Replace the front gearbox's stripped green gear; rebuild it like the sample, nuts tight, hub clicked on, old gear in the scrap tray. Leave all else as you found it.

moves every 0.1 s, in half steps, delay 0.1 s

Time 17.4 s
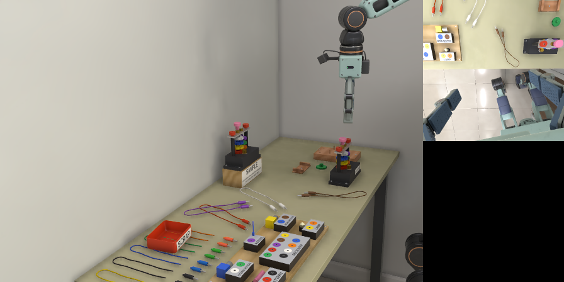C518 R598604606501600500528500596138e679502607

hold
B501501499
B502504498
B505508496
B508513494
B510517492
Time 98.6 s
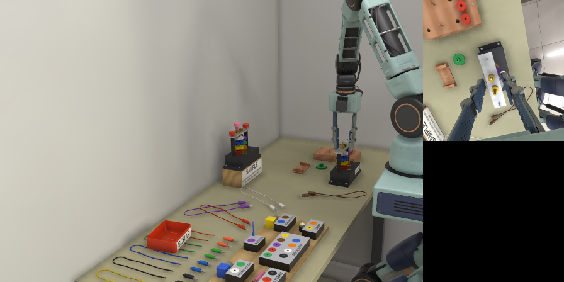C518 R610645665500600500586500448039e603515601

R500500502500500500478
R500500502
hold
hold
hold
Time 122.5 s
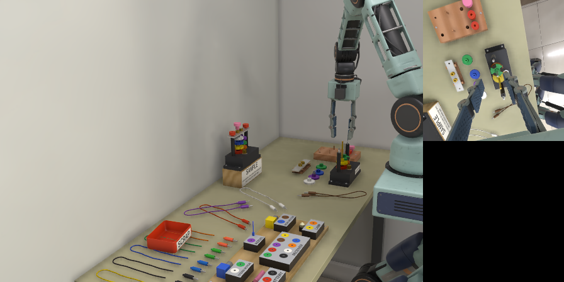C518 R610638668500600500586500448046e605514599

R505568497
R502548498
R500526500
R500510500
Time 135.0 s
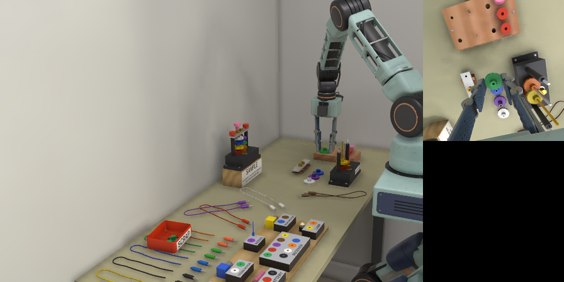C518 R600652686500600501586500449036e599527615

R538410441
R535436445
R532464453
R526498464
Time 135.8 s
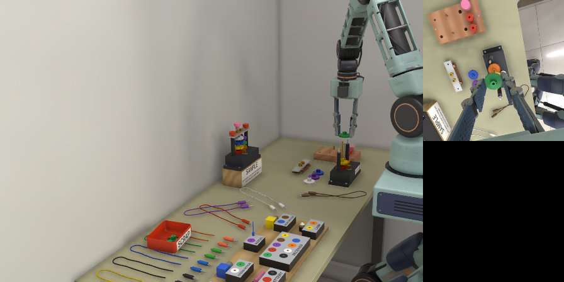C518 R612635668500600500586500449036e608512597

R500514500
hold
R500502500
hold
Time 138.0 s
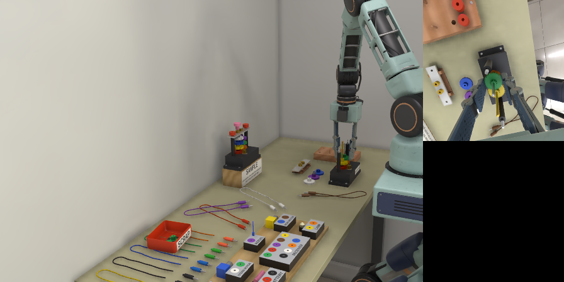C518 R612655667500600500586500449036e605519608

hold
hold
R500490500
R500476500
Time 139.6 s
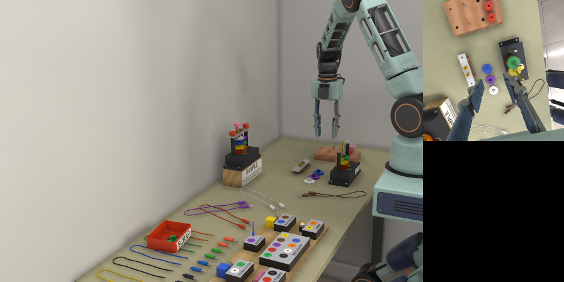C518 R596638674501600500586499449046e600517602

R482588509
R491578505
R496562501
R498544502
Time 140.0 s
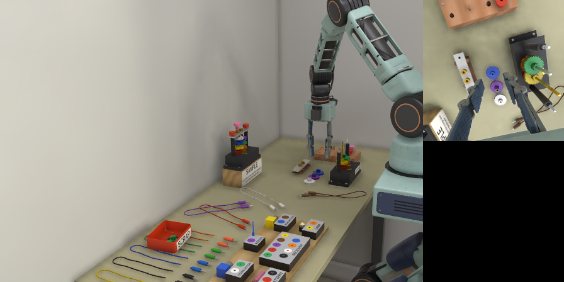C518 R592657676501600500586499449046e595527612

R500524502
R500510500
hold
hold
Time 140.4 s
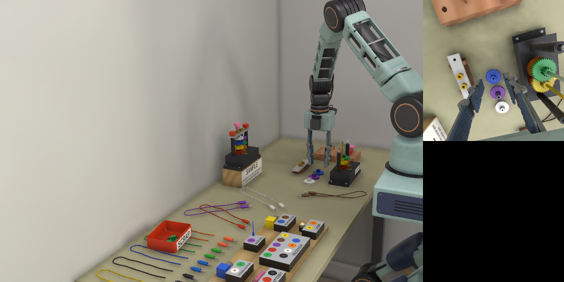C518 R591664676500600500586500449046e594530615

hold
R500516500
R500530500
R500532500
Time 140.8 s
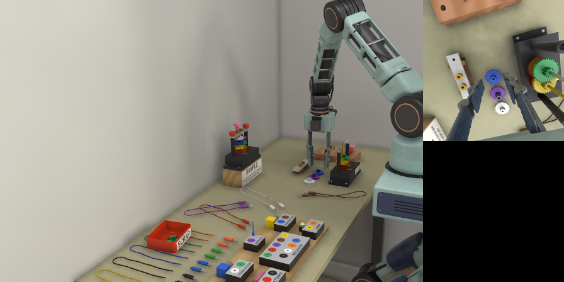C518 R591666676500600500586500449046e594531616

R500522500
R500516500
R500512500
R500508500
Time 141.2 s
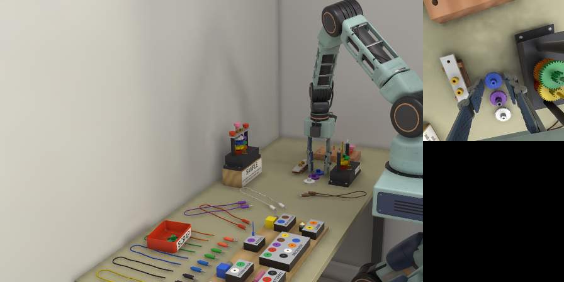C518 R591671676500600500586500449046e593534618

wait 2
R500498500500500500481
hold
R500500500
hold
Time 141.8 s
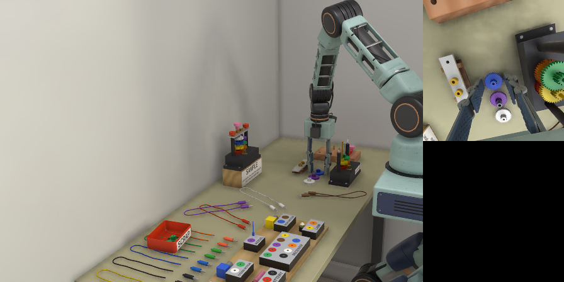C518 R591671676500600500586500449046e593534619

hold
hold
hold
hold
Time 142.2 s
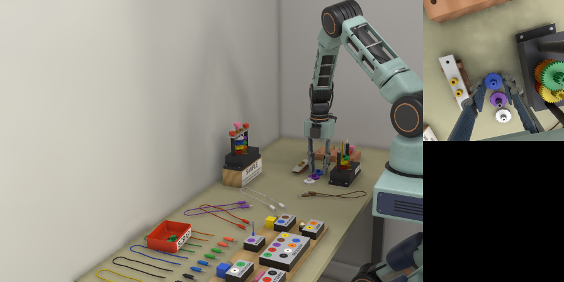C518 R591671676500600500586500449036e593534619

hold
hold
R500480500
R500458500
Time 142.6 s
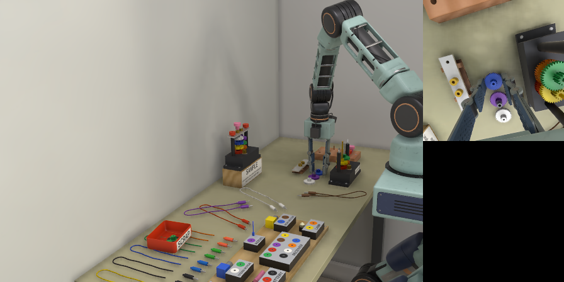C518 R591671676500600500586500449036e593534619

R502430498
R505412497
R507400493
R512402490
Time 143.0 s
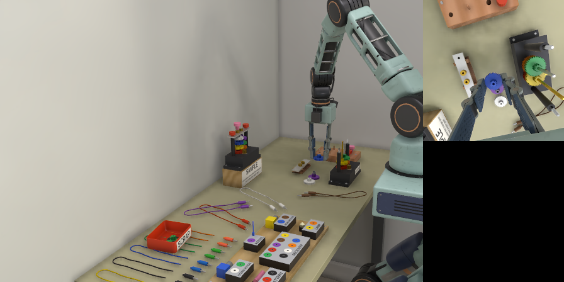C518 R592655676500600501586500449036e595526612

R521402483
R530410477
R537432470
R545456463
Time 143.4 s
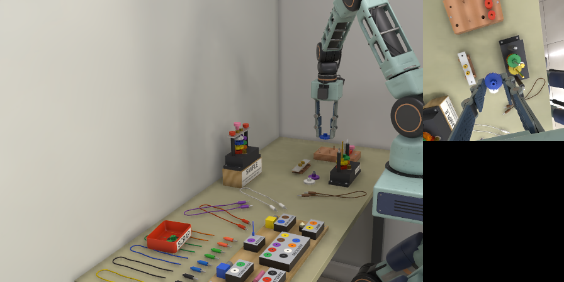C518 R597634672500600501586500449036e602515600

R547486463
R544506467
R531516475
R519516485
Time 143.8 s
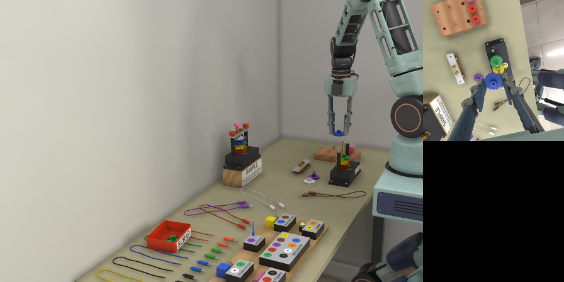C518 R607632664500600500586500449036e608510593

R509514493
R507510497
R502506498
hold
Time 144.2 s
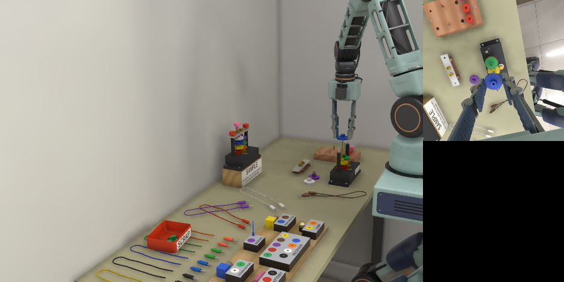C518 R609634662500600500586500449036e609509593

hold
hold
R500504500
R500510500
R500514500
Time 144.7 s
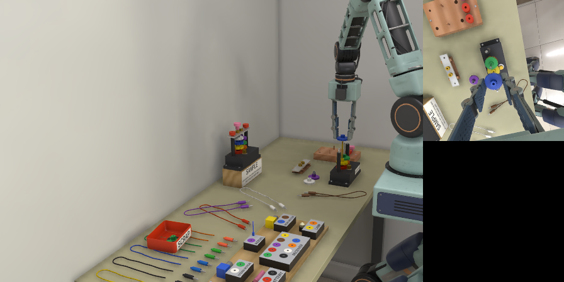C518 R609635662500600500586500449036e608510593

R500516500
R500526500
R500538500
R500544500
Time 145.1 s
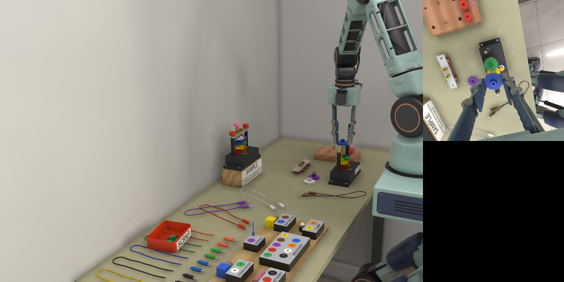C518 R609640662500600500586500449036e607511596

R500544500
R500542500
R500538500
R500528500
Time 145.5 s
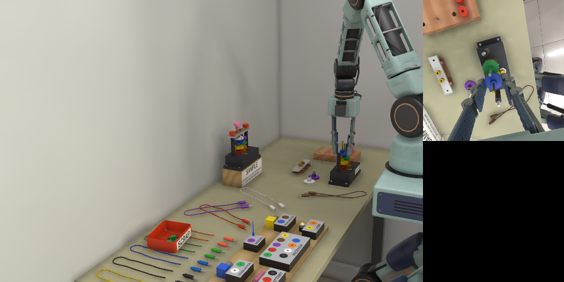C518 R609650662500600500586500449036e605515601

R500514500
R500506500
hold
hold
R500500500
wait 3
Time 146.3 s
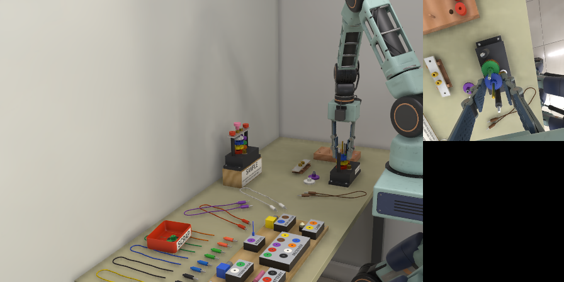C518 R609652662500600500586500449036e605516604

R500500500500500500510
hold
hold
hold
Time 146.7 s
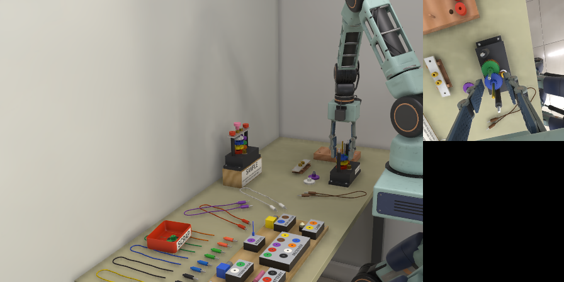C518 R609652662500600500586500449046e605516604

R500494500
R500482500
R500462502
R496438501
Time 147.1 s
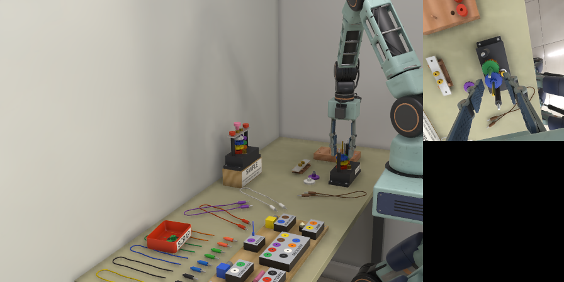C518 R609650662500600500586500449046e605516602

R492422501
R481414503
R471422503
R461444506
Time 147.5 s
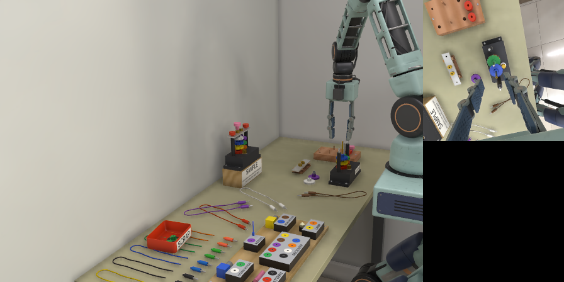C518 R606632663500600501586500449046e608510593

R452474508
R448508510
R446538509
R450564508
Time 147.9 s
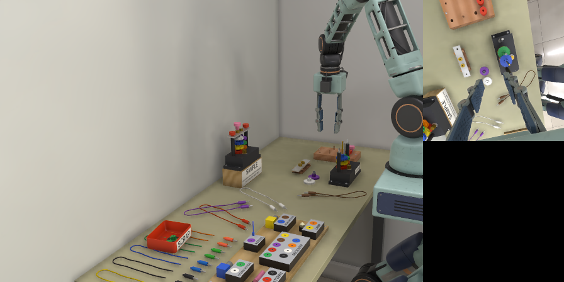C518 R595629664501600500586500448046e605510591

R456582507
R468590507
R479588505
R488582502
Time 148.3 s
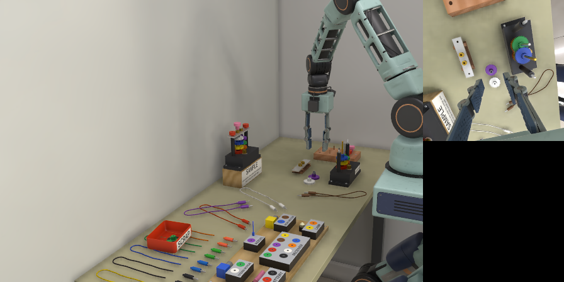C518 R587647666501600500586499449046e597517600

R494566501
R496548499
R500530500
hold
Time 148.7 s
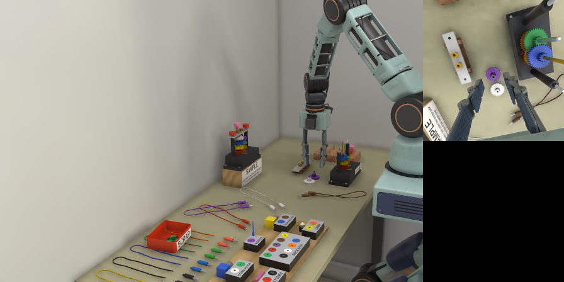C518 R585660666501600500586499449046e592524607

R500502500
hold
hold
R500524500
R500546500
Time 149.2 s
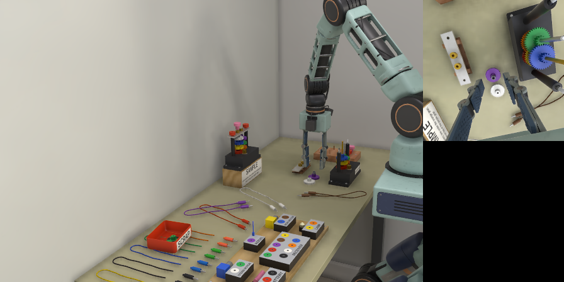C518 R585661666500600500586500449046e592525608

R500542500
R500526500
R500516502
R500512502
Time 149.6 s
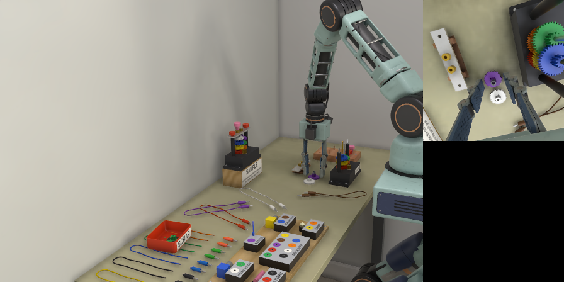C518 R585669666500600500586500449046e591530612

R500506500
hold
hold
R500500500500500500481
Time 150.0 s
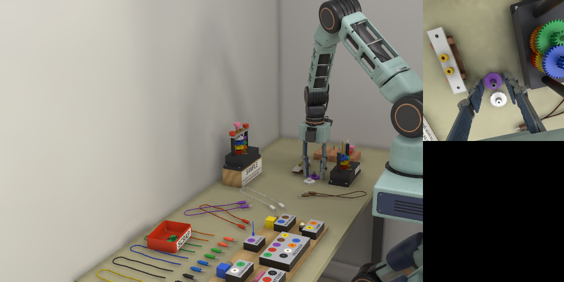C518 R585671666500600500586500449046e590531613

hold
hold
hold
hold
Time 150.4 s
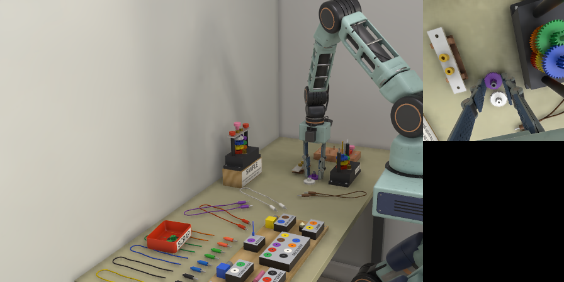C518 R585671666500600500586500449036e590531613

hold
hold
hold
R500480500
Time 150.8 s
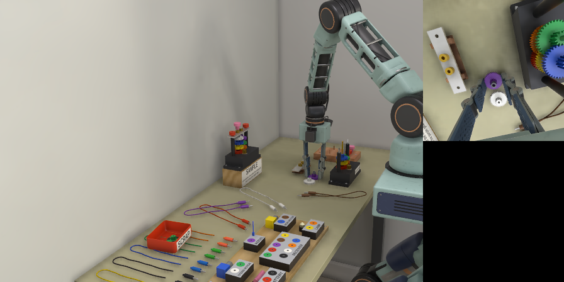C518 R585671666500600500586500449036e590531613

R502458500
R506432499
R510414500
R518400501
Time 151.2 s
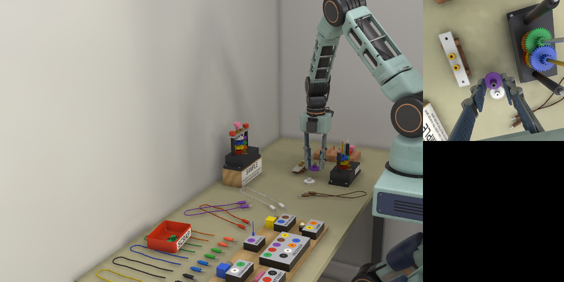C518 R586660666500600501586500448036e592526609

R526398500
R538402500
R550404502
R560420504
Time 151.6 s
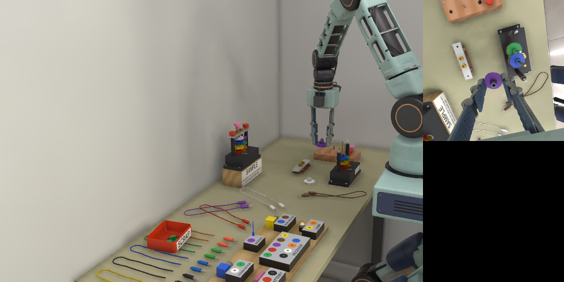C518 R593638666500600501586500449036e600515598

R564440505
R562466504
R550496502
R540526503
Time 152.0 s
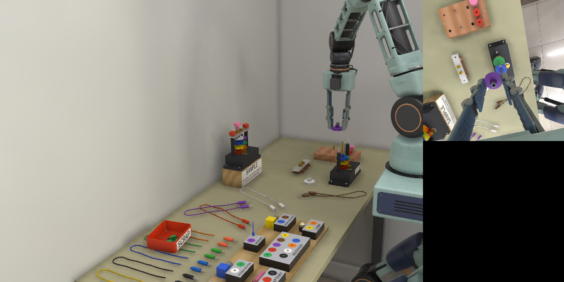C518 R606627667500600500586500448036e608510593

R530542503
R516544503
R508536501
R502524500
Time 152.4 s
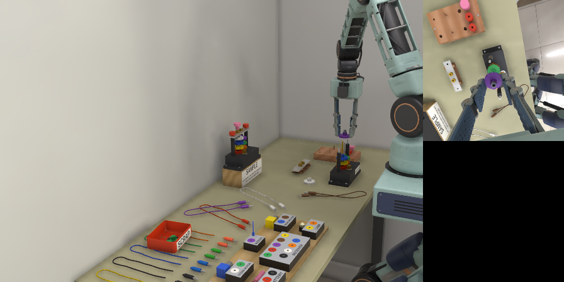C518 R612635668500600500586500449036e608511597

R500514500
hold
R500502500
hold
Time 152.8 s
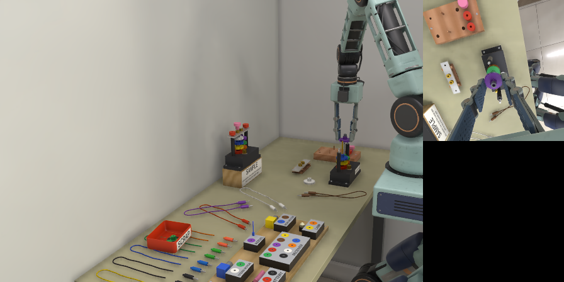C518 R612638667500600500586500449036e608513599

hold
R500506500
R500510500
R500512500
R500514500
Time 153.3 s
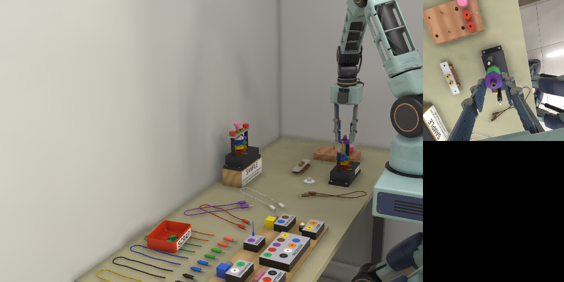C518 R612639668500600500586500449036e607513599

R500520500
R500526500
R500526500
R500524500
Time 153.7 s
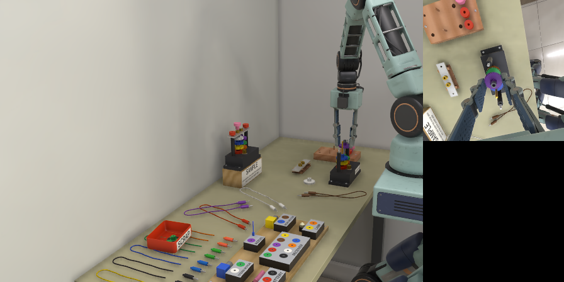C518 R612644667500600500586500448036e607515602

R500524502
R500524502
R500520500
R500512500
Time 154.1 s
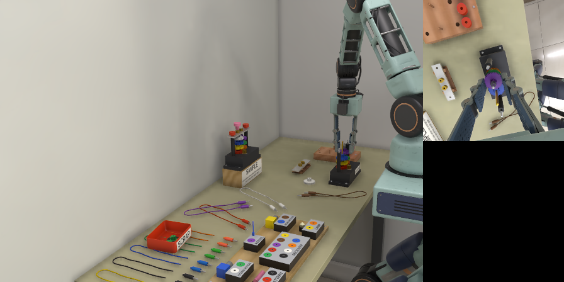C518 R612649667500600500586500449036e606517605

R500506502
hold
hold
R500500500
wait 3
R500500500500500500510
hold
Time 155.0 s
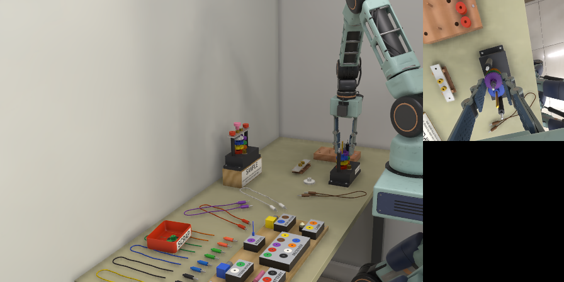C518 R612650667500600500586500448036e606517606

hold
hold
R500494500
R500478500
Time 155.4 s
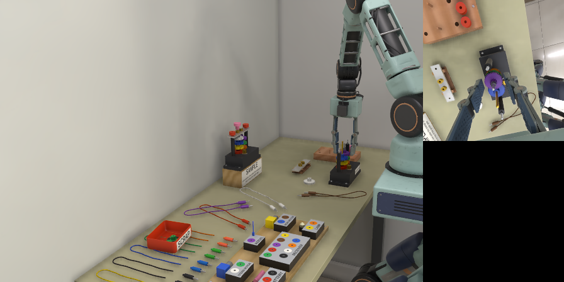C518 R612650667500600500586500448046e606517606

R498456500
R492428499
R481418493
R466428486
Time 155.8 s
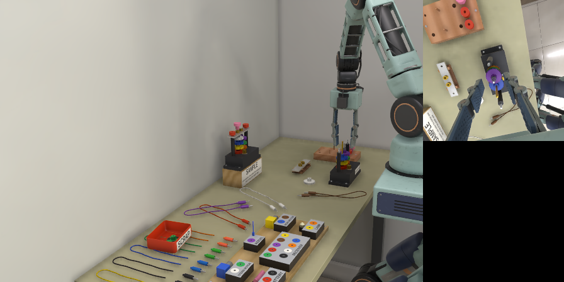C518 R611641667500600500586500449046e607513600

R448456481
R433488479
R425522475
R423552473
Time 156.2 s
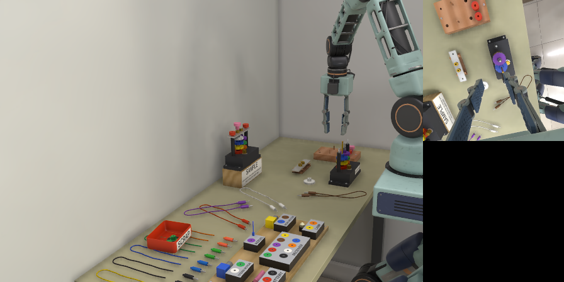C518 R601630664500600500586500448046e606510592

R429574476
R437588479500500502500
R450590484
R465588488
